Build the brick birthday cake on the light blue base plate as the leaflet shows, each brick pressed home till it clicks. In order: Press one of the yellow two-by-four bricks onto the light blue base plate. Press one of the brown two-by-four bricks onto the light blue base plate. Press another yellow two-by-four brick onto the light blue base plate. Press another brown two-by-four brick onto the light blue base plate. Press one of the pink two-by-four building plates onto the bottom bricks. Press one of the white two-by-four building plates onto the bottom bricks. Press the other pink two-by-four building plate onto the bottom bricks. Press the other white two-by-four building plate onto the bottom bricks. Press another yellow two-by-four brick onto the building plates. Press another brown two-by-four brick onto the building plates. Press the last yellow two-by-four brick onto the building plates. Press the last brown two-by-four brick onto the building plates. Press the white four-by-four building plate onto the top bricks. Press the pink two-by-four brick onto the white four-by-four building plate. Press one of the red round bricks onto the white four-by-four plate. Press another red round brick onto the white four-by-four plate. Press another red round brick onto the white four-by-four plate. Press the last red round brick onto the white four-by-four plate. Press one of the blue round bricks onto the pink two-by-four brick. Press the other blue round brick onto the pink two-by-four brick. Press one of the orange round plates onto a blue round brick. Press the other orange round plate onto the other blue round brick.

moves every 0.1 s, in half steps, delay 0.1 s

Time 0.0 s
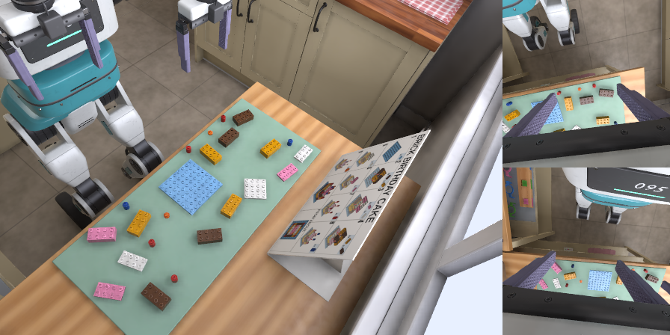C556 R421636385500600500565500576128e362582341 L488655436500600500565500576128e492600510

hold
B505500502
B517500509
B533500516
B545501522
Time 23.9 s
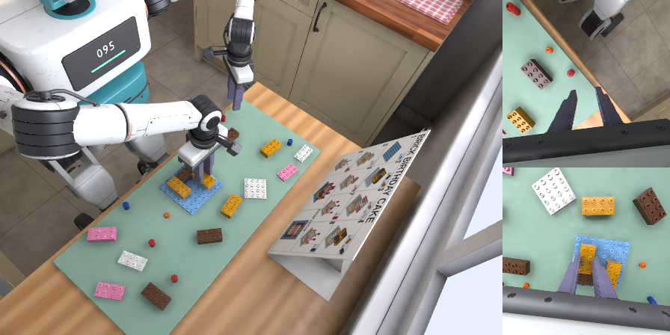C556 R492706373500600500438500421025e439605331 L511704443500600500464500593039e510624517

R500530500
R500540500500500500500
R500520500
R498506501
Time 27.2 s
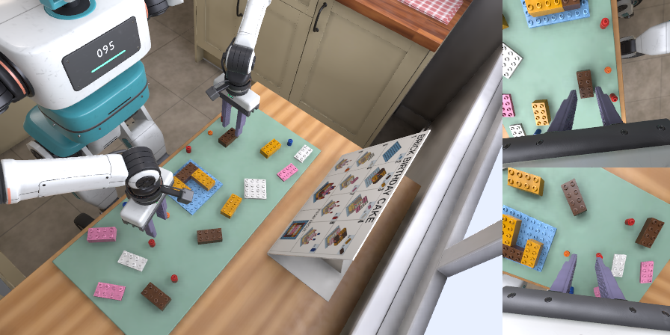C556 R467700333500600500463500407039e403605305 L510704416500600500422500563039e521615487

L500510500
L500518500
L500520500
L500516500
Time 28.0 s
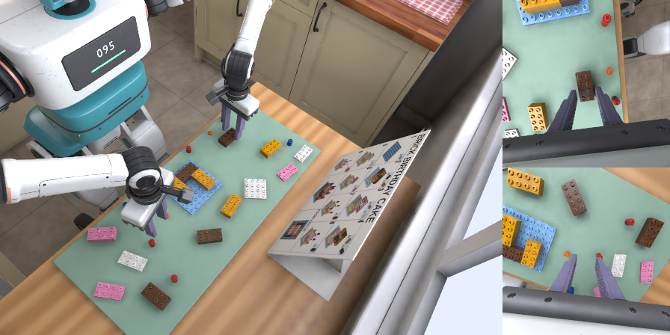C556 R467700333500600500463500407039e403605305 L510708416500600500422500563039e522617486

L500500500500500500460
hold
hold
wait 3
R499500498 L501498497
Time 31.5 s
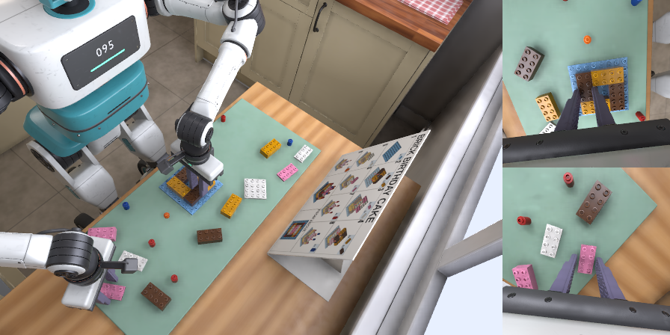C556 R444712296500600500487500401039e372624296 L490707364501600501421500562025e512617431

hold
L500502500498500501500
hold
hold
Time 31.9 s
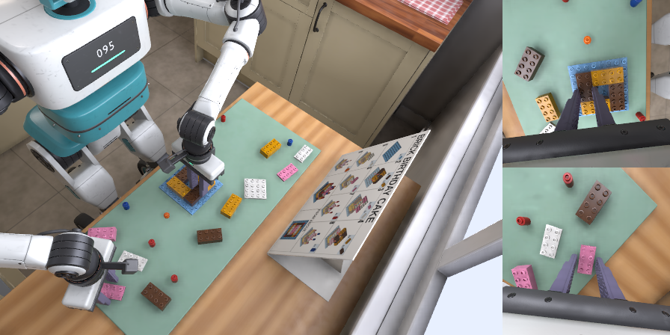C556 R444711296500600500487500401039e372624296 L490707364500600500421500562025e512618432

R500500500500500500460 L500502500500500500511
hold
hold
hold
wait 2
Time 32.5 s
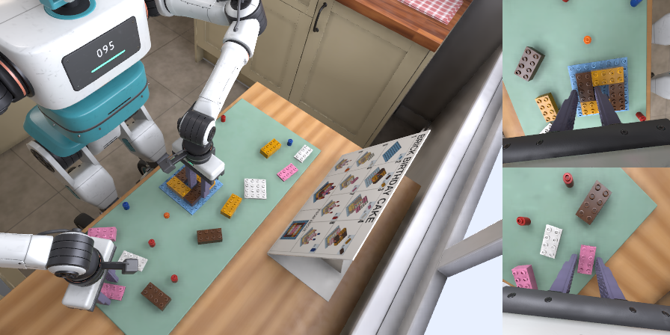C556 R444712296500600500487500401039e372624296 L490707364500600500421500562036e512618432

hold
hold
hold
hold
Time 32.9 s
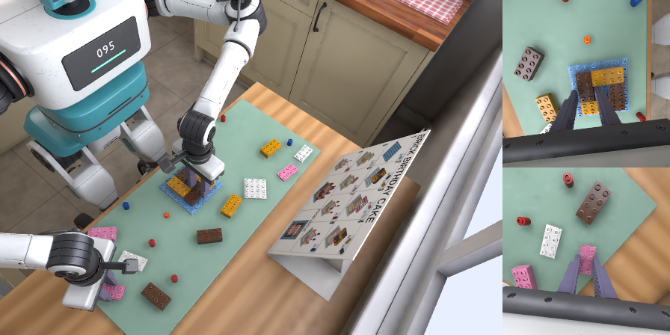C556 R444711296500600500487500401024e372624296 L490707364500600500421500562036e512618432

R501498502 L503496501
R506486510500504500500 L512484507
R516472525500508500500 L529472515500500500504
R533468555500514500500 L559476529
R547470581500518500500 L585486543
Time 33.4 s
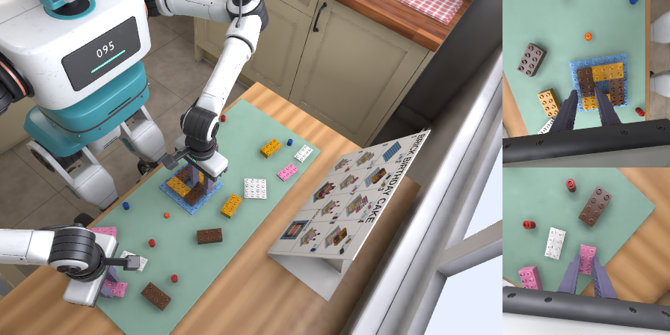C556 R447708300500600500483500401024e375622296 L494703366500600500421500562036e515616437

R555476593501520502500 L599494551
R556480595501522502500e577468510 L600496552e525500565
R556484595502522499500e579468516 L599498551e520502556
R555486593501522497500 L599500551e516506551
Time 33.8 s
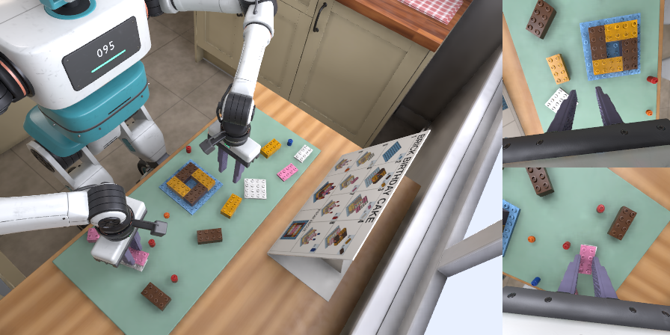C556 R457703318499600500470499405024e388617297 L513702375500600500421500562040e519616448

R555488593502522499500 L599502551
R556490595502522499500 L597502552
R556492595500522500500 L597502552
R555496593500522500500 L599504551
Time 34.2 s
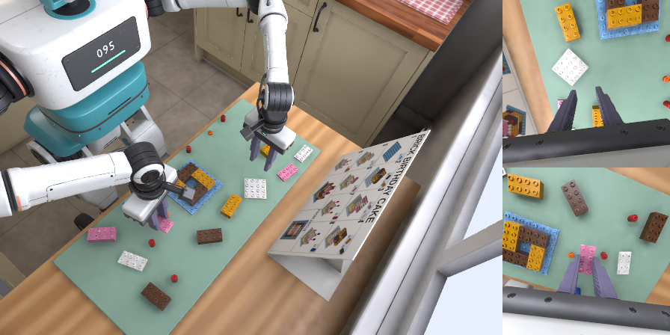C556 R469700338500600500454500411024e406612303 L534702387499600500421500562040e523618459

R550502585502520499500e575488547 L598504549
R542504573502518499500 L595506548
R527506547502512499500 L587504544
R515510524502506499500 L575504540
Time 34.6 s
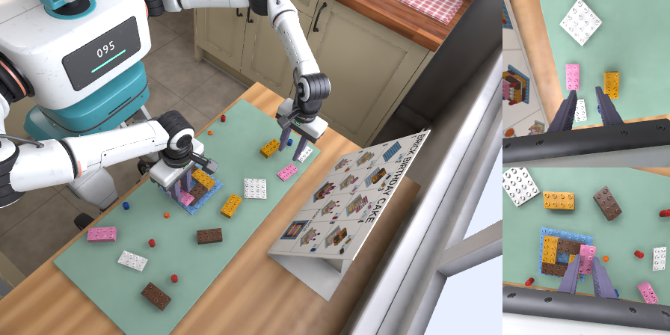C556 R481700359499600500440499420024e426609315 L558703399499600500421500562040e525623465

R507506507 L551504524
R501502502 L529504512
L510502505
hold
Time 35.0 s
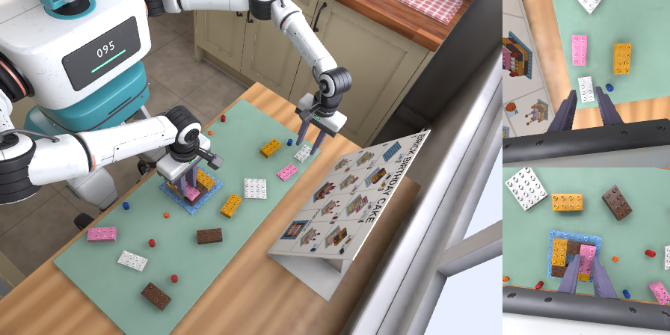C556 R482701361500600500439500421024e427610316 L568704404499600500421500562040e525625464

hold
hold
R500510500 L500512500
R500518500 L498524501
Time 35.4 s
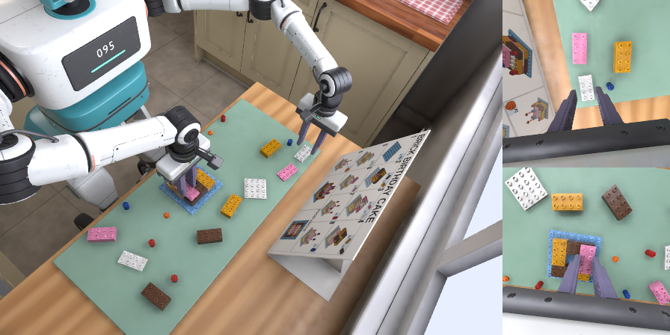C556 R482701360500600500439500421024e427610315 L568704404500600500421500562040e525625465

R500522500 L498530501
R500522500 L500526500
R500530500 L500520500
R500540500 L502516499
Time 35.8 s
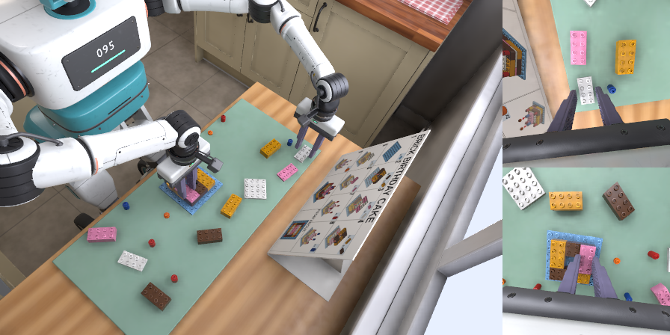C556 R482705360500600500439500421024e428612315 L568710404500600500421500562040e525628464

R500520500 L502512499
R500506500
R500502500
hold
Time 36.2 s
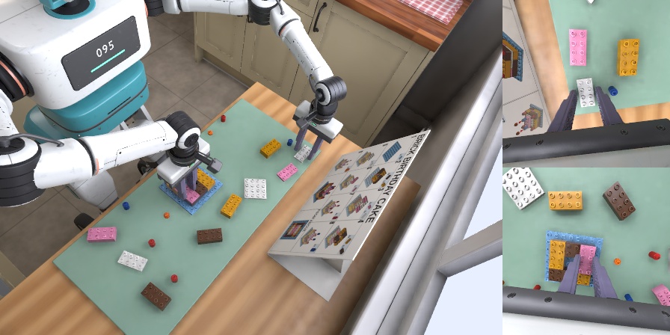C556 R482705360500600500439500421024e428612315 L568712404500600500421500562040e525629464

hold
hold
R500502500500500500511 L500502500500500500460
hold
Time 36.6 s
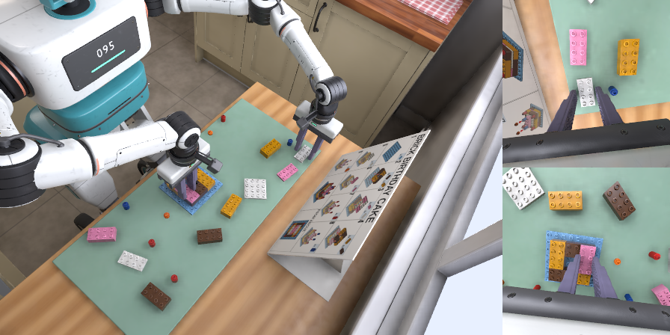C556 R482705360500600500439500421024e428612315 L568711404500600500421500562040e525629464

hold
L500500500
R500498500 L499496498
R497484495500498500500 L491482497
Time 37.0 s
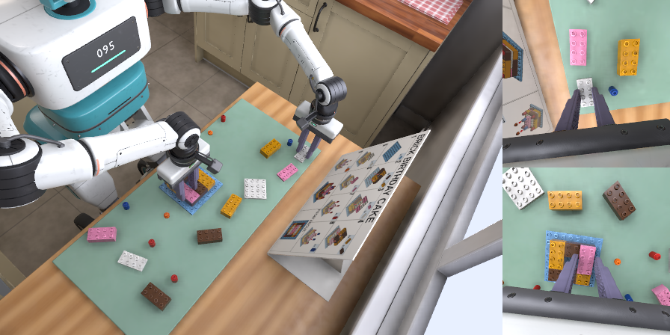C556 R482706360500600500439500421035e428612315 L568712404500600500421500562024e525629464

R492472484500496500500 L476466489
R481476462500492500500 L451462475e497466502
R468486442500486500504 L423468461
R461494432500484500500 L407476455
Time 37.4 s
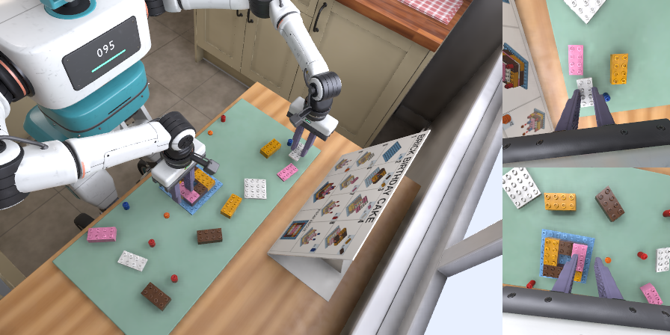C556 R479701355500600500443500418035e423610313 L560705400500600500421500562024e525624465

R462498429500486500500 L403484453
R462502429500486500500 L403488453
R462504429498486501500 L404492454
R463504431498486501500e443506477 L406492453
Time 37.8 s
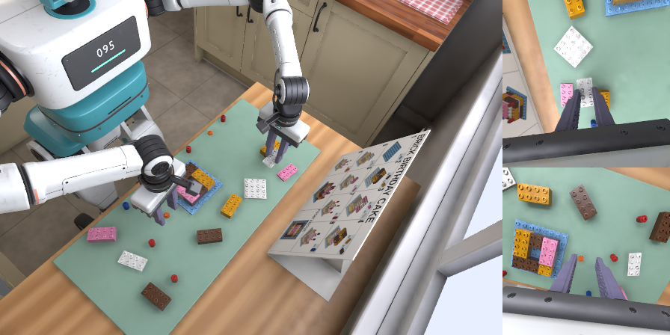C556 R469701337500600500454500411039e406613302 L536701389501600500421500562024e523618461

R463506431500486500500e442510480 L406494453
R462508429500486500500e440512481 L404496454e484482453
R463508431498486501500 L403498453
R466506439498488501500 L404498454
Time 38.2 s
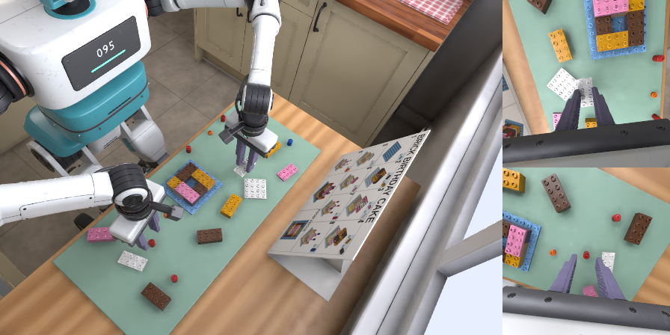C556 R462702324500600500462501407039e395615299 L518700380501600500421500562024e521616454

R472508449500490500500 L407500455
R482506464500492500500 L415502457
R490506480 L427502464
R496502491 L452502476
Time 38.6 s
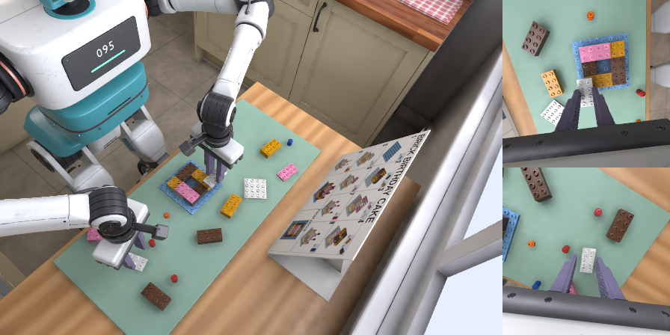C556 R457704314501600500469501405039e386618297 L498700370501600500421500562024e516614442

L472502487
R500500500
hold
L500500500
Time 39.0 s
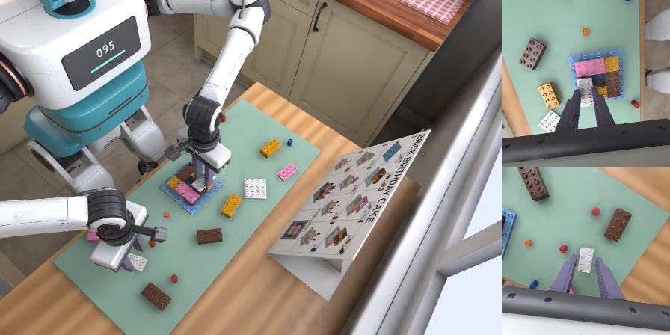C556 R457704313500600500469500405039e385618297 L493701368500600500421500562024e514614437

hold
L500502500
L500512500
L500522500
L499520498
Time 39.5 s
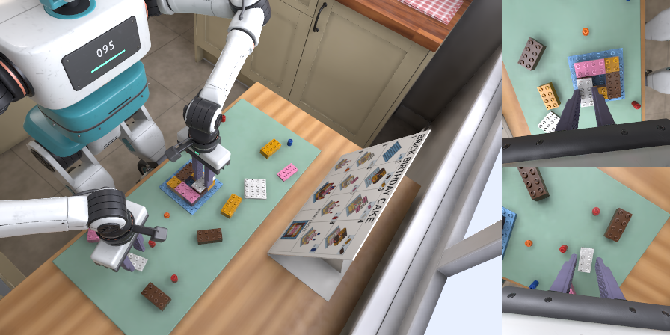C556 R457704313500600500469500405039e385618297 L493702368500600500421500562024e514615437

L498512497
L499510498
L500514500
L500528500
